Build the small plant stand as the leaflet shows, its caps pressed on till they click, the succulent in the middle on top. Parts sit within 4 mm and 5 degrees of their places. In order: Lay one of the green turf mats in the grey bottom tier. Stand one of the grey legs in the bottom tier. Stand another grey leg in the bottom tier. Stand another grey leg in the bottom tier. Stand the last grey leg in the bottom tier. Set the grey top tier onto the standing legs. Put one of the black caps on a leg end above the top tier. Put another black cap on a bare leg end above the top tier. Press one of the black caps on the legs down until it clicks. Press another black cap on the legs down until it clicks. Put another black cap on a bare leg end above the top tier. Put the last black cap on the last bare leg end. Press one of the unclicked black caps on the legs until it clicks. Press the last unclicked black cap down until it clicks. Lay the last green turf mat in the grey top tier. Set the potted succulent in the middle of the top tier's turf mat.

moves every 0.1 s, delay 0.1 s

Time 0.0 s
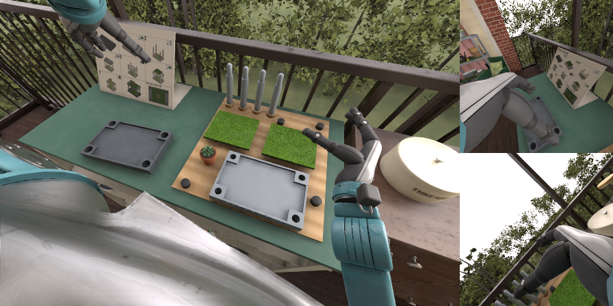C555 R555563316459495591591493541096t515488623i521606624m504606625e567608204 L443543347515589544595500467096t515512623i521394624m504394625e392497295 E530555

hold
L500501500
L502503498498500498500
L505508496496500494500e497503499
L509512494494500490500e496505498
L513517490491500486500e494508498
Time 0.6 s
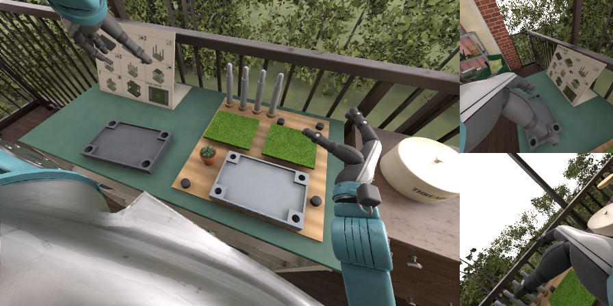C555 R555563316459495591591493541096t515488623i521606624m504606625e567608204 L445545346520589540594493468096t515512623i521394624m504394625e392498295 E530555

L518520486488499482500e493511499
L524521482485498477500e492513499
L531519478482498473500e491515499
L538515475480497469500e491517499
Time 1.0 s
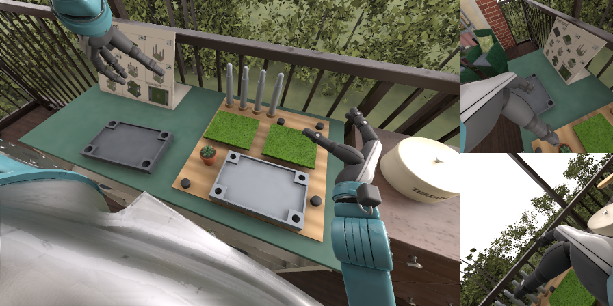C555 R555563316459495591591493541096t515488623i521606624m504606625e567608204 L455553339545586525588461474096t515512623i521394624m504394625e388503294 E530555

L544509472478495466500e491520501
L549499470475493463500e492522502
L552487470472491460500e492524503
L554475473470489458500e494526505
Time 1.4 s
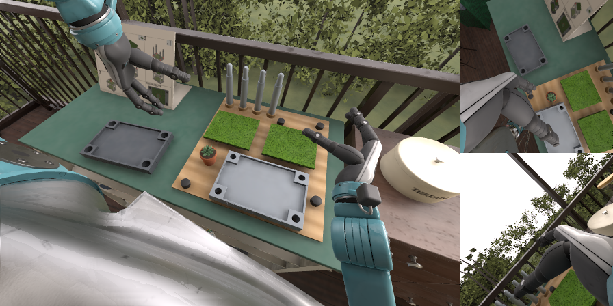C555 R555563316459495591591494541096t515488623i521606624m504606625e567608204 L475554326581558506558418501096t515512623i521394624m504394625e385511295 E530555

L552462478467487457500e496526506
L547452486463485458500
L541444496459484459500
L533441507456483461500
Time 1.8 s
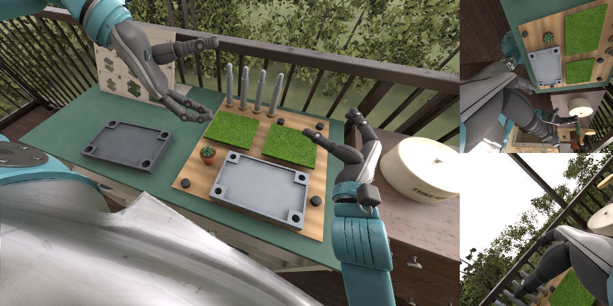C555 R555563316459495591591494541096t515488623i521606624m504606625e567608204 L497535319599504510498414551096t515512623i521394624m504394625e384522298 E530555

L525443518453483465500
L518450528450483469500
L514461536448484474500
Re499500500 L512475541447485480500e513520520
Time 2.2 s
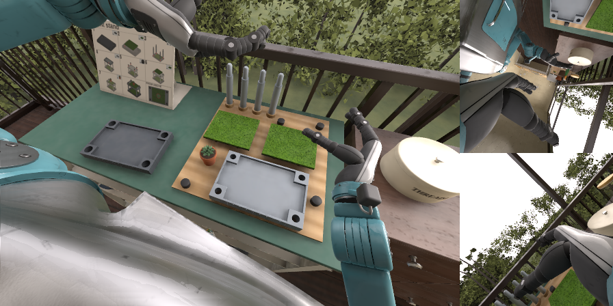C555 R555563316459495591591493541096t515488623i521606624m504606625e567608204 L506512328587476544451477584096t515512623i521394624m504394625e387531305 E530555

L513490542446486485500e515516521
L515505540446487490500
L517520534447490496500e518508520
L517530525451491501500e516504518
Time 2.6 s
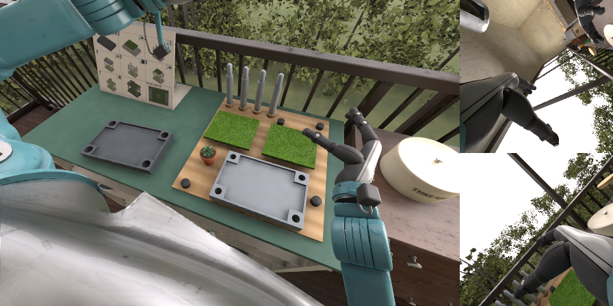C555 R555564316459495591591494541096t515488623i521606624m504606625e567608204 L510511346573505568438547562096t515512623i521394624m504394625e394536313 E530555

L518539515452493506500
L517543506456494508500
L514544497460495511500
L511543490465496513500e516496513
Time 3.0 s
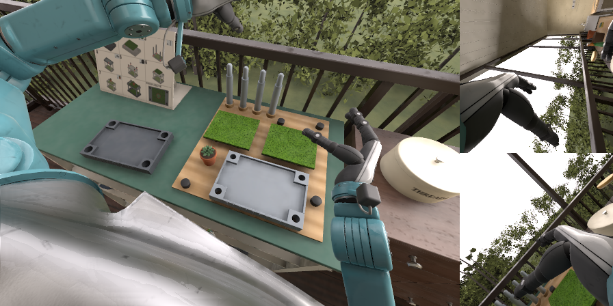C555 R555564316459495591591494541096t515488623i521606624m504606625e567608204 L517529351563554555428568515096t515512623i521394624m504394625e401537320 E530555

L508539485469497515500e515492512
L504535483474498515500e511491509
L501530482478499514500
L499525483482499512500
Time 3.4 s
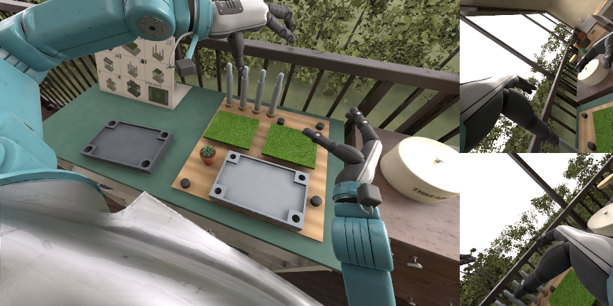C555 R555563316459494591591494541096t515488623i521606624m504606625e567608204 L519546343547584527416552486096t515512623i521394624m504394625e406534324 E530555

L499520485485499510500
L498514488489499508500e507496504
L498509492493500506500e503494502
L499504496
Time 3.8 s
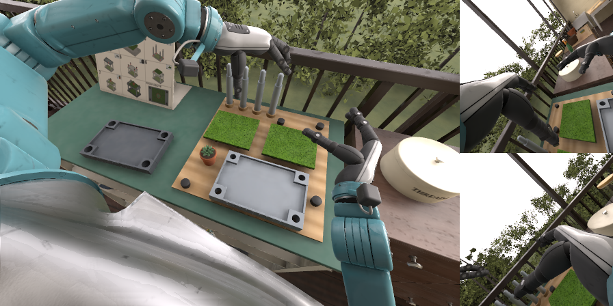C555 R555563316459495591591494541096t515488623i521606624m504606625e567608204 L518554337534593510410536476096t515512623i521394624m504394625e409532326 E530555

hold
hold
hold
E499499
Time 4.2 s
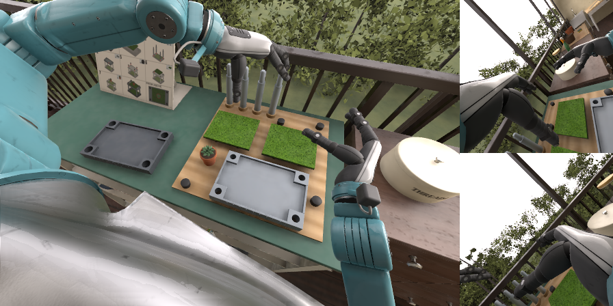C555 R555564316459495591591494541096t515488623i521606624m504606625e567608203 L518555336533594509409534475096t515512623i521394624m504394625e409532326 E530555

E483494
E455483
E424471
E404463
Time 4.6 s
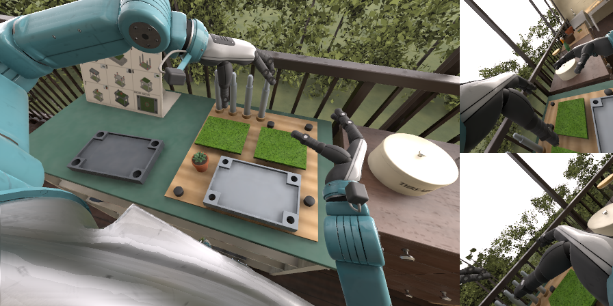C552 R542565322445495583584493554096t515488623i521606624m504606625e571609213 L502556337531594514414534462096t515512623i521394624m504394625e396533309 E521552

E404463
E425472
hold
hold
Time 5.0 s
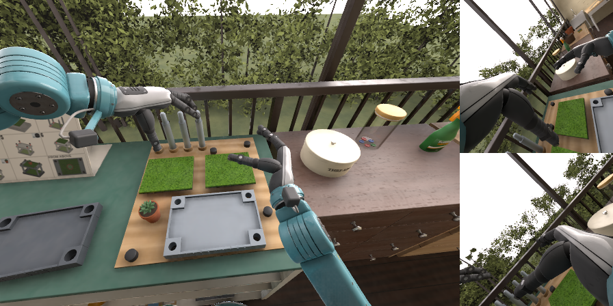C544 R508567328420495560560493580096t515488623i521606624m504606625e573612236 L466559328525594524432534435096t515512623i521394624m504394625e375536266 E501544

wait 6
Li501500500
Li502500500m501500500
Lm502500500
Li502500500
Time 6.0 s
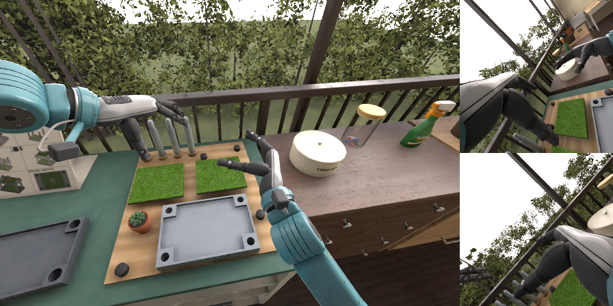C544 R506568328419495558558494581096t515488623i521606624m504606625e573612237 L464559327524594525434534433096t515512623i523394624m505394625e374536263 E500544

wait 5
Ri501500500
Ri502500500m501500500
Rm502500500
Rm502500500
hold
Ri501500500
hold
hold
B500503504
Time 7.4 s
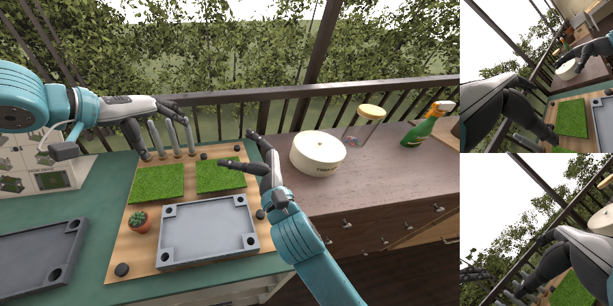C544 R506568328419495558558493581096t515488623i524605624m506606625e573612237 L464559327524594525434534433096t515512623i524395624m506394625e374536263 E500544

B499515515
B497531530
B496543543
B495547548
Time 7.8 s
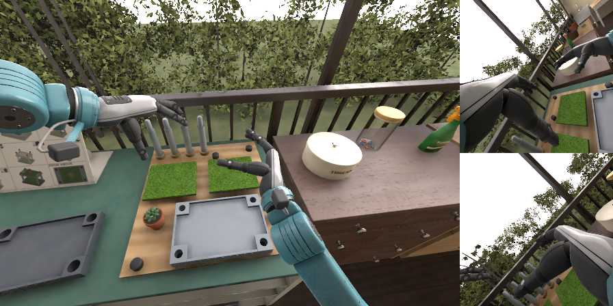C544 R506568328418495558558494581096t515488623i524605624m506606625e573612237 L464559327524594525434534433096t515512623i524395624m506394625e374536263 E500544

B496543543
B497531531
B499514514
hold
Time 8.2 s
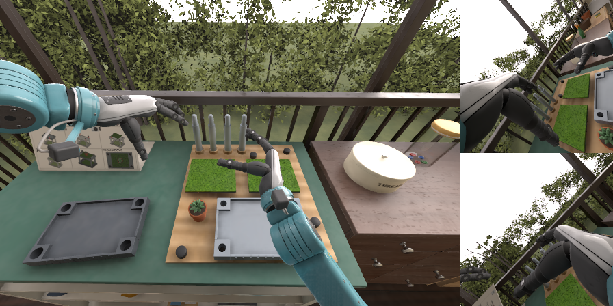C543 R506567328419495558558493581096t515488623i524605624m506606625e574612237 L464559328525594525434535433096t515512623i524395624m506394625e376536263 E500544

hold
hold
hold
hold
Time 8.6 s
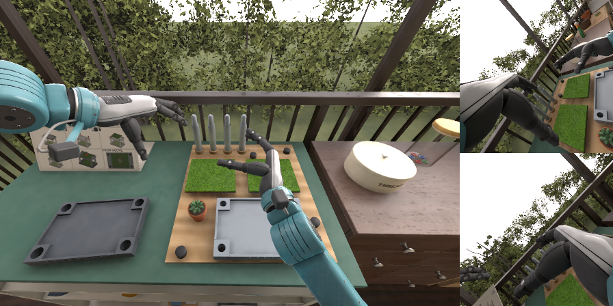C544 R506568328419495558558493581096t515488623i524605624m506606625e573612237 L464559327524594524434534433096t515512623i524395624m506394625e375536263 E500544

hold
R501506505501497494500t500502501i500495501m500498500 L500507505t500498501i500505501m500502500
R501511510503494488500t500507501i500489501m500492500 L498515510t500493501i500511501m500508500
R502516515504492482500t500512501i500486501m500488500 L498523514t500488501i500514501m500512500
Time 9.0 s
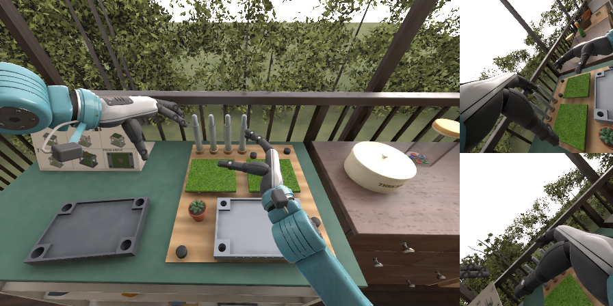C544 R506570330416500554554487583096t515490624i524599625m506603625e578611241 L463562330524594524434534433096t515510624i524401626m506397625e375537264 E500544

R502520518505490479500t500513501i500488500m500488500 L499526517t500487501i500512500m500512500
R502521519505489477500i500489500m500488500 L498528518i500511500m500512500
R502521519505489477500i500489500m500488500e540470535 L498528518i500511500m500512500
R502521519505490477500t500503498i500489500m500488500e535467535 L498527518t500497498i500511500m500512500
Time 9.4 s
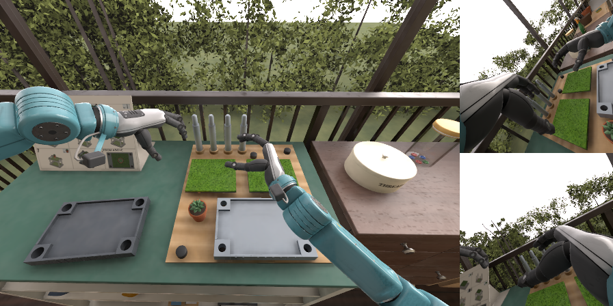C544 R506581338413527541530464588065t515504625i524582626m506585625e595601254 L462575338524594524434534433065t515496625i524418626m506415625e376542266 E500544

R502522519505490477500t500508499i500488500m500488500 L498528517t500492499i500511500m501512500
R502522519504489477500t500510500i500488500m500488500 L497528518t500490500i500512500m501512500
R501521518504489477500t500511500m500488500 L498528518t500488500i500511500m500512500
R501521518505489477500t500511500i500494500m500493500 L498528518t500489500i500506500m500507500
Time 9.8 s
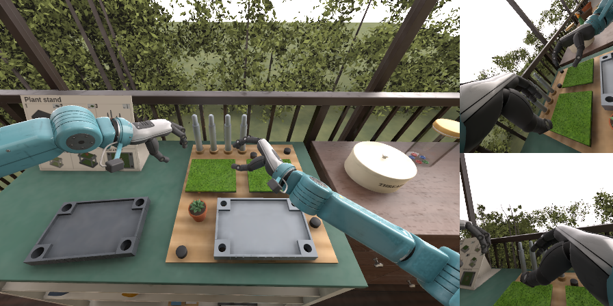C544 R507590344419550532506453588042t515513625i524569626m506572625e605587268 L462585344524594524434534433042t515486625i524431626m507428625e379547270 E500544

R501522518505489477500t500511500i500496500m500495500 L498528518t500489500i500504500m500505500
R500521518505489477500t500511500m500496500 L497527518t500489500m500504500
R500521518505490477500t500505499i499496499m500495499 L498527517t500495499i499504499m500504499e509507510
R500522518505490477500t502520494i498489497m500488496 L498528517t501480494i498511496m499512496
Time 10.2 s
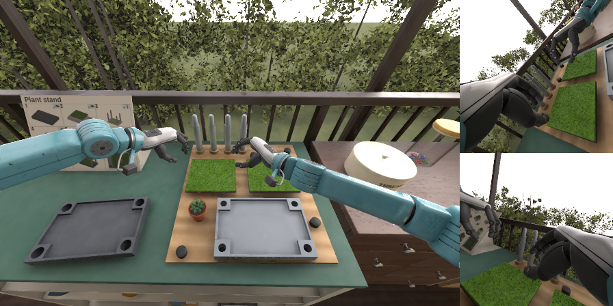C544 R508600352436572526476449583024t515526624i524565625m506565625e606572281 L461597352524594524434534433024t515474624i524436626m507435625e382551274 E500544

R499522518505489477500t500503500i500501500m501500500 L497527518t500499500i500500499m500501500
R499522518504489477500t500510498i500497499m500497499 L497528518t501490498i500503499m500504499
R499521517504490477500t499493502i501506501m500506502 L498527518t499507502i501493502m500494502
R499519515504491480500 L498524516
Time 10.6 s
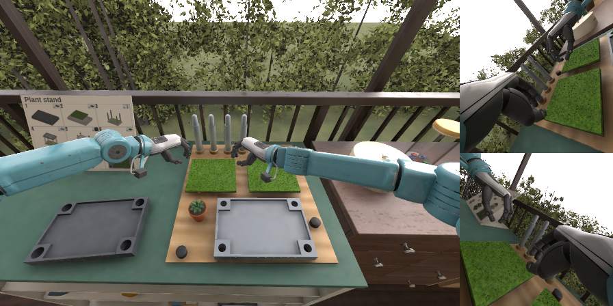C544 R508610359459588523448456574012t516535623i523561624m506561624e599556293 L460609359524594524434534433012t516466623i523439624m506439624e387555278 E500544

R499517512504492483500 L498520513t499506502
R500513509503494487500 L499514510
R500509506502496491500t500499501 L499510506
R500504503501498495500 L499505503
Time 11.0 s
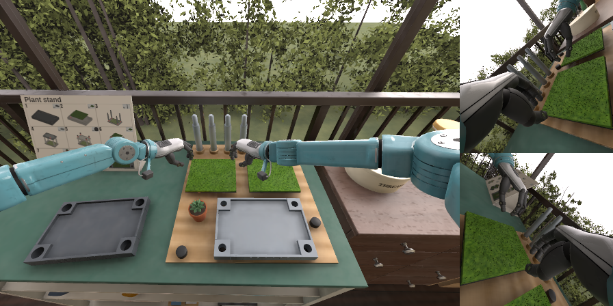C544 R509616364474593524434465566022t515528624i524565625m506565625e590548298 L459615364524594524434534433022t515472625i524435625m506435625e391559280 E500544

L500502501
hold
hold
R499508500499504500500e498508500 L501508500
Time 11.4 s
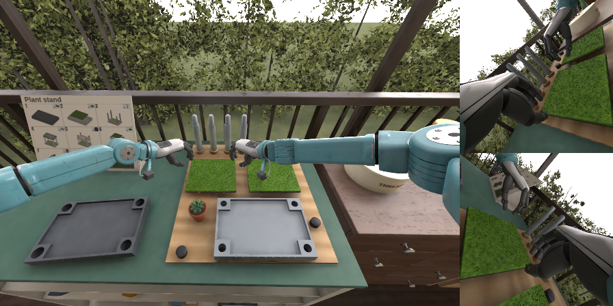C544 R509616364476594525433465566022t515528625i524565625m506565625e590547299 L459616364524594525434534433022t515472625i524434625m506435625e391560281 E500544

R498516500499508500500e497519498 L502516500
R498519500500509500500e497525496 L502519500
R499517501500508500500 L502516501
R498514500500506500500 L503514500
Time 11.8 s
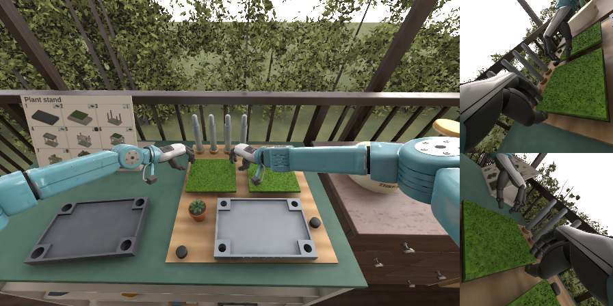C544 R509623364479594526441466573022t515528625i524565625m506565625e588555298 L460623364524594524434534433022t515472625i524434625m506435625e394564281 E500544

R496511500 L504511500
R495507500 L505507500
R494503500 L506503500
R494501500 L506501500
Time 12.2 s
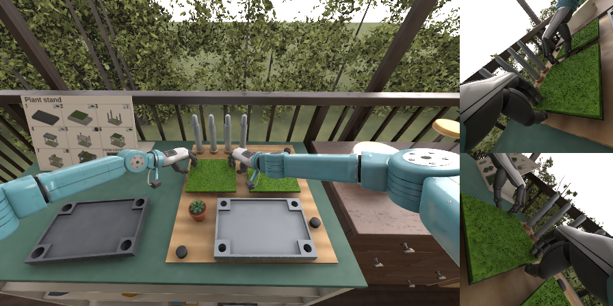C544 R507626364479594527443466575022t515528625i524565625m506565625e586559298 L462626364524594525434535433022t515472625i524434625m506435625e395565282 E500544

R494501500 L506501500
R495501500 L505501500m501500500
hold
Rt503503499 Lt503497499
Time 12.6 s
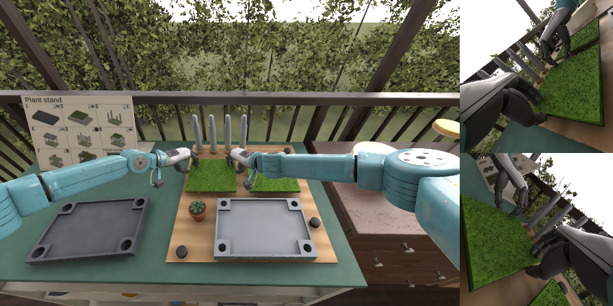C544 R505626365480594527443466575024t513526625i524565625m506565625e585559298 L463626364524594525434534433025t512474624i524434625m507435625e396565282 E500544

Rt504504499 Lt504497499
Lt505496499
R498494500t503502500i500496500m500496500 L502494499t503498500i500502500m499501500e498493503
R498482499t503505499i500499500m500499500 L502482499t503494500e494485503
R496470496t503506499 L501470496t503494499
R495464489500499501500 L499464487500499500500t503494499
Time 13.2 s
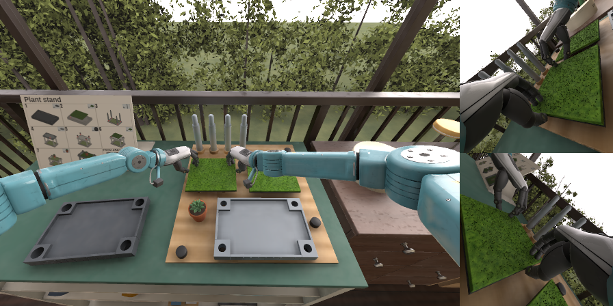C544 R505621364480594527443466575022t512526624i524563625m506563625e587554298 L463621364524594525434534433024t513475625i524436625m506436625e393560282 E500544

R493462481500497501500e510472501 L496463478500498500500
R491462475500496500500 L495462471500497499500
R489469471500496500500 L494469466500496499500
R489481468499496500500 L493481463499496499500
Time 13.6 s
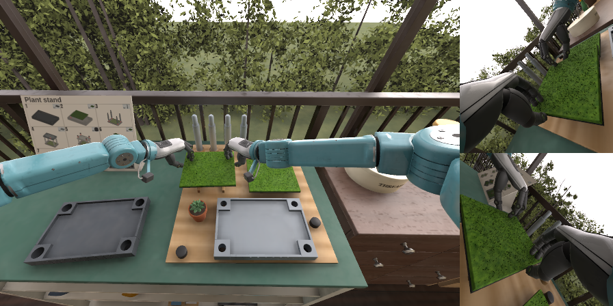C544 R503607357479594527440466573022t512527624i524564625m506564625e591545299 L461607354523594526436534431023t512474624i524436625m506436625e384555274 E500544

R490490471499496500500 L494490467499497499500
R491496477 L496496473500498500500
R494498485500498501500 L498499482500498500500
hold
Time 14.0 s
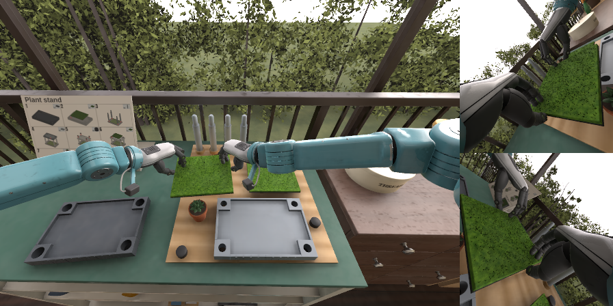C544 R500603346478594525437466570022t512527624i524564625m506564625e593545298 L458603342521594526439534428023t512474624i524436625m506436625e378555265 E500544

R498500497 L501499498
R498500499
hold
hold
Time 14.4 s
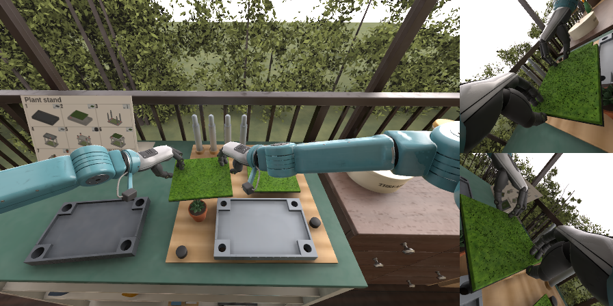C544 R500603345477594525437466570022t512527624i524564625m506564625e594545298 L458603341521594526440534428023t512474624i524436625m506436625e378555265 E500544

B498505500
B495514500
B492525500
B488535500
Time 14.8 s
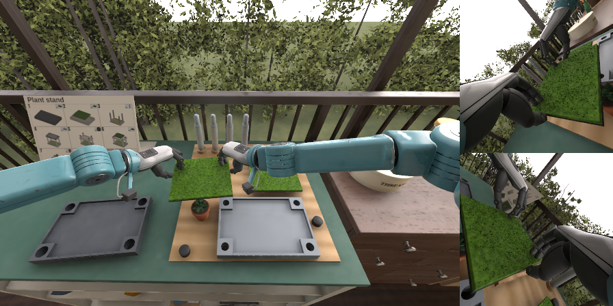C544 R499603345477594525437466570022t512527624i524564625m506564625e593545297 L457603341521594526440534428023t512474624i524436625m506436625e377555265 E500544

B485543499
B483550499
B481556500
B479560500
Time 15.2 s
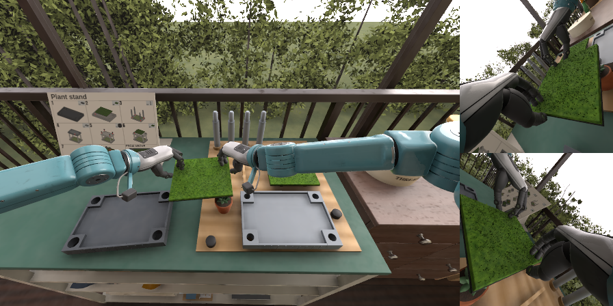C544 R499603345477594525437466570022t512527624i524564625m506564625e593545297 L458603341521594526440534428023t512474624i524436625m506436625e377555265 E500544

B479562499
B479563499
B479562500
B479559500
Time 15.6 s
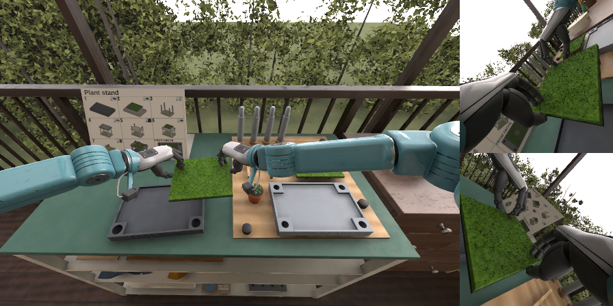C544 R500603345477594525437466570022t512527624i524564625m506564625e594545297 L458603341521594526440534428023t512474624i524436625m506436625e378555265 E500544

B481554500
B484548499
B486541499
B489533500
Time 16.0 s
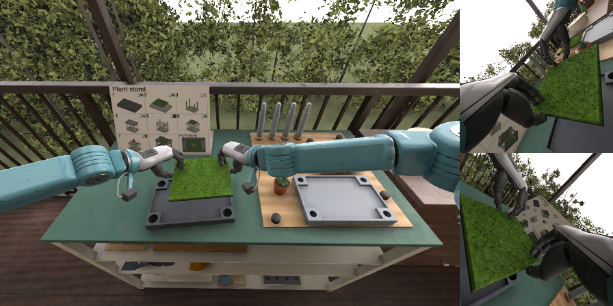C544 R500603345477594525437466570022t512527624i524564625m506564625e594545298 L458603341521594526440534428023t512474624i524436625m506436625e378555265 E500544

B492523500
B495513500
hold
hold
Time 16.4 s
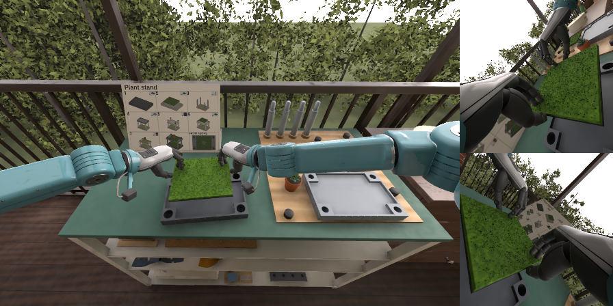C544 R500603345477594525437466570022t512527624i524564625m506564625e594545298 L458603341521594526440534428023t512474624i524436625m506436625e378555265 E500544

hold
hold
hold
R498513498 L502512499
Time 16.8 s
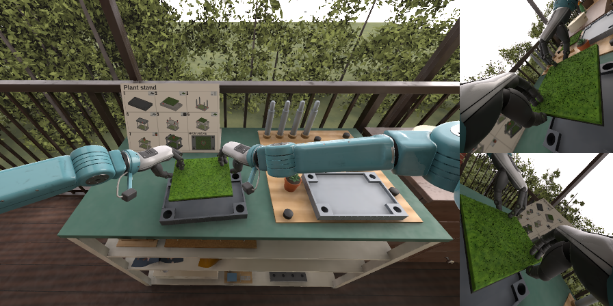C544 R500603345477594525437466570022t512527624i524564625m506564625e594545298 L458603341521594526440534428023t512474624i524436625m506436625e378555265 E500544

R498527498499500501500 L502525499
R498534498 L502533499499500500500
R498533499 L501533499
R498528498500499501500 L502527498500500500500
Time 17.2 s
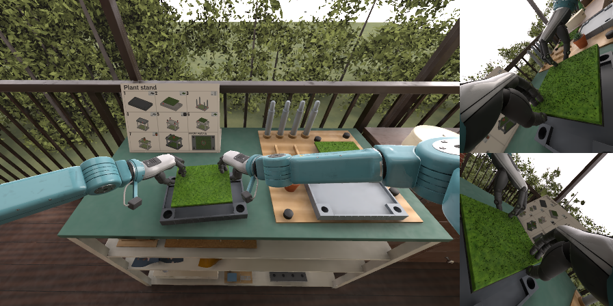C544 R500615345477594525437466570022t512527624i524564625m506564625e592555296 L458615340521594526440533427023t512474624i524436625m506436625e379561265 E500544

R498520498 L502519499
R498511499 L502510500500500500500
R498505499 L502505500
hold
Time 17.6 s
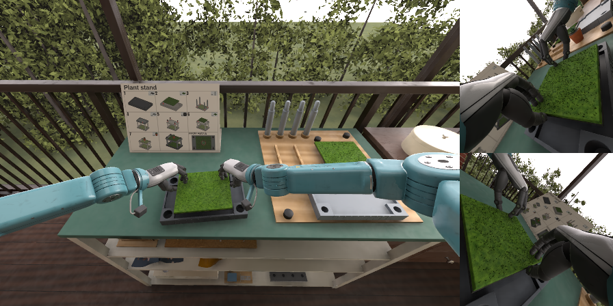C544 R500621345476594525437466570022t512527624i524564625m506564625e592559295 L458621340520595526439533427023t512474624i524436625m506436625e381564265 E500544

hold
R498500499
hold
hold
hold
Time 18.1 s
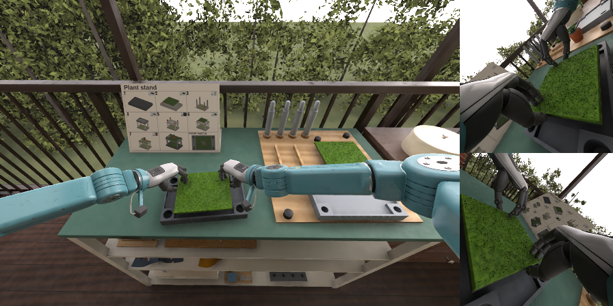C544 R500622344476594525437466570022t512527624i524564625m506564625e592560295 L458621340520595525439533427023t512474624i524436625m506436625e381564265 E500544

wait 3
R498504499e497501501 L502504500
R498509500e497504500 L502509500
R498511500e497507499 L502511500
R498509500 L502509500
R498508500500500501500 L502507501
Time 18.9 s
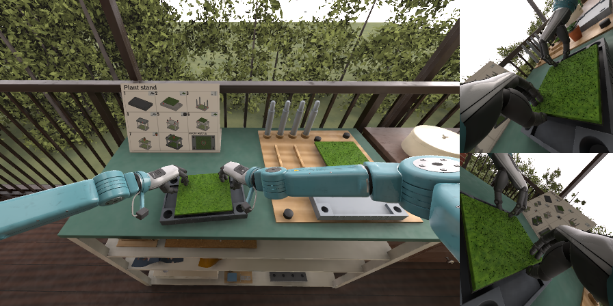C544 R500625345476594525437466570022t512527624i524564625m506564625e591562295 L458625340520595525439532427023t512474624i524436625m506436625e382566265 E500544

R498507499 L502507501
R498504499
R498502499
hold
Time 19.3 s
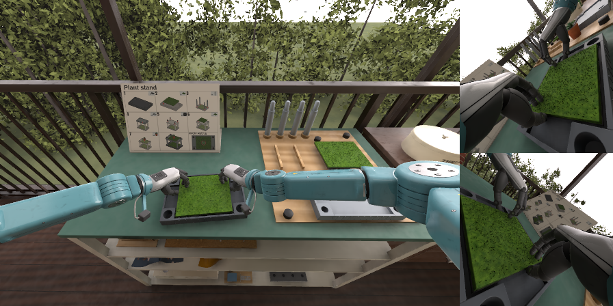C544 R499627345476594525437466570022t512527624i524564625m506564625e591563294 L458627341520595526439533427023t512474624i524436625m506436625e382567265 E500544

hold
R501501500t504503500i500502500m500501500 L498500500t503496500i500498500m500499500
R505500500t504496500i500507500m500507500 L495499500t503503500i500493500m500493500
R507498500t503489500i500513500m500513500 L493496500t503510500i500487500m500487500
R507493500t501486500i500513500m500513500 L494492499t501512500i500487500m500487500
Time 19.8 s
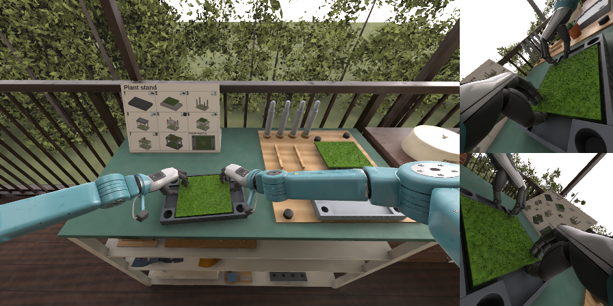C544 R501627345475594524437465570032t515524624i524571625m506571625e592563294 L456626340521594526440533427033t515477624i524429625m506429625e381566264 E500544

R506482501t500488500i500508500 L495482500
R506472502499501501500t500495500 L497473502500499500500
R510471506498505503500 L501471506498495497500
R515476511496510506500e513487497 L505476512496491494500
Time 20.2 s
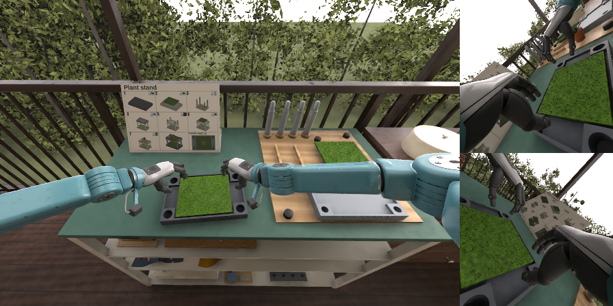C544 R504617346474594524440465572050t515514624i524579625m506579625e596557294 L455617341521594525442533425049t515485624i524421625m506421625e379561264 E500544

R522481517495515510500e515495493 L509480519494488490500
R526483521493519512500 L512483524493485488500
R528485522493520513500 L514485526493483487500
R528485521493521513500 L514485526493483487500e516510516
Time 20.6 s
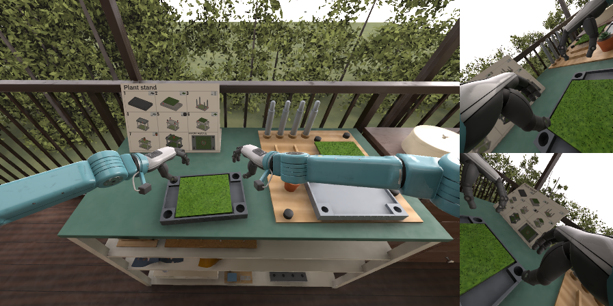C544 R514610354465591523466465587050t515514624i524579625m506579625e602556291 L460609350532592522464533413049t515485624i524421625m506421625e383564269 E500544

R529485521493521513500 L513485526492483487500
R529484522493520513500 L513484526492483487500
R529485522493520513500 L514485526493483488500
R528485521493521513500 L514485526493483488500
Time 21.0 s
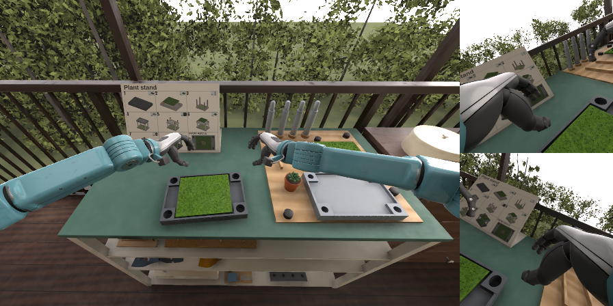C544 R527602364454585526504473596050t515514624i524579625m506579625e607556287 L467602363545587521496525403049t515485624i524421625m506421625e391568276 E500544

R528485521492521513500e505495497 L514485525493482487500
R528485521493520513500e504493499 L513484525493482487500
R528484521493520513500 L513485525493483488500
R526485520493520512500 L514486524493484488500
